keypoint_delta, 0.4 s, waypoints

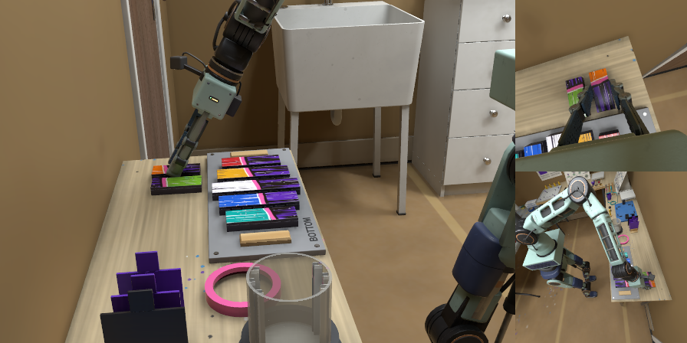R -165 427 1009, -50 86 -4, -7 0 100, 39. Base. Camera 457, -1 41 91, 100 4 0

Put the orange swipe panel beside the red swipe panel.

R501488500497501539502501461 B500500500
